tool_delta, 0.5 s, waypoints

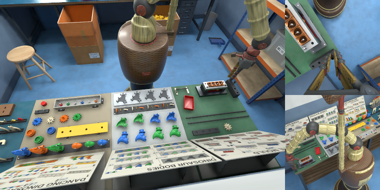R 632 718 651, -1 100 1, 37 0 93, 12. Base. Camera 800, 2 83 56, 100 -2 0

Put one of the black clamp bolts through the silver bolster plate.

R504496441500500499489 B500500500
